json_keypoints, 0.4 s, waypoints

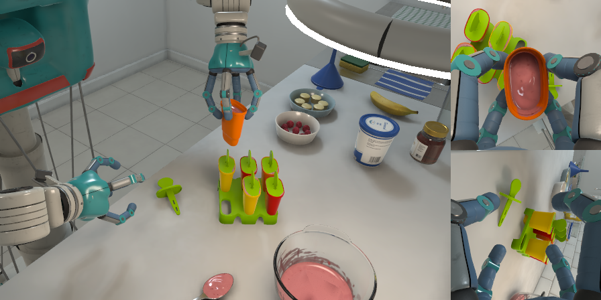R 457 -43 104, -8 90 -43, 71 35 60, 68, tips 0 -41 123, 40 0 123, 0 41 123, -41 0 123. L 569 141 224, 33 -35 -88, 26 -86 44, 41, tips 0 27 123, 28 0 123, 0 -27 123, -23 0 122. Camera 889 -396 602, -42 68 -60, 82 56 7
{"right": {"points": [466.4, -150.3, 155.6, 426.0, -58.0, 77.1, 488.6, -27.2, 130.0], "thumb": [0.0, -40.5, 123.1], "index": [40.3, 0.0, 122.8], "middle": [0.0, 40.5, 122.8], "ring": [-40.6, 0.0, 122.9]}, "left": {"points": [529.5, 182.2, 329.6, 577.1, 114.2, 237.7, 561.4, 167.1, 210.9], "thumb": [0.0, 27.5, 122.5], "index": [28.1, 0.0, 123.1], "middle": [0.0, -27.2, 123.1], "ring": [-23.4, 0.0, 122.4]}}

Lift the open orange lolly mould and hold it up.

{"right": {"points": [479.2, -196.8, 119.2, 417.7, -89.5, 87.0, 477.9, -72.5, 148.6], "thumb": [0.0, -40.4, 123.1], "index": [40.4, 0.0, 122.8], "middle": [0.0, 40.9, 122.7], "ring": [-40.8, 0.0, 122.9]}, "left": {"points": [493.1, 131.9, 320.1, 518.2, 59.8, 224.7, 518.9, 101.8, 204.5], "thumb": [0.0, 18.9, 119.6], "index": [13.1, 0.0, 118.0], "middle": [0.0, -13.3, 118.2], "ring": [-12.6, 0.0, 118.5]}}
